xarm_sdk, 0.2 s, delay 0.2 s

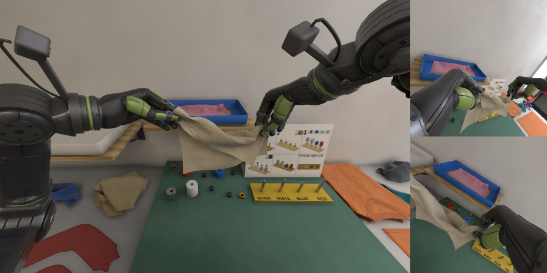R 409 -139 444, 3 23 -97, 99 13 6, 0, tips 17 44 122, 21 59 126, 4 53 125, -13 49 122, -27 51 109. L 397 64 485, 2 -91 -42, -98 7 -20, 0, tips 14 -49 122, 23 -53 126, 3 -47 125, -13 -47 122, -27 -49 109. Base. Head 0 32. Camera 111 0 612, 85 0 -52, 0 -100 0
right.set_servo_cartesian([408.6, -138.9, 443.7, 176.6, -12.9, 98.2])
right.set_gripper_position(0)
right.move_thumb(16.7, 44.4, 122.1)
right.move_index(20.7, 58.6, 125.8)
right.move_middle(4.5, 53.0, 124.5)
right.move_ring(-12.6, 49.1, 121.8)
right.move_little(-27.5, 50.8, 109.3)
left.set_servo_cartesian([397.4, 63.9, 485.2, -155.3, -62.1, -116.4])
left.set_gripper_position(0)
left.move_thumb(14.4, -48.8, 122.1)
left.move_index(23.1, -52.8, 126.4)
left.move_middle(3.2, -46.7, 125.3)
left.move_ring(-12.6, -47.2, 121.8)
left.move_little(-27.5, -49.1, 109.2)
base.move(0.0, 0.0, 0.0)
head.move(0.1, 31.5)

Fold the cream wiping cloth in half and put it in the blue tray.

right.set_servo_cartesian([407.2, -126.1, 411.9, 175.6, -20.8, 99.0])
right.move_thumb(21.1, 80.2, 99.1)
right.move_index(19.7, 31.6, 112.9)
right.move_middle(4.9, 41.8, 118.3)
right.move_ring(-12.6, 49.0, 121.8)
right.move_little(-27.4, 51.3, 109.3)
left.set_servo_cartesian([399.6, 56.4, 489.4, -165.6, -49.3, -106.8])
left.move_thumb(21.3, -84.3, 98.2)
left.move_index(17.4, -23.4, 111.0)
left.move_middle(5.7, -34.1, 117.8)
left.move_ring(-12.6, -47.8, 121.8)
left.move_little(-27.9, -49.7, 109.2)
base.move(0.1, 0.0, 0.0)
head.move(0.3, 31.6)
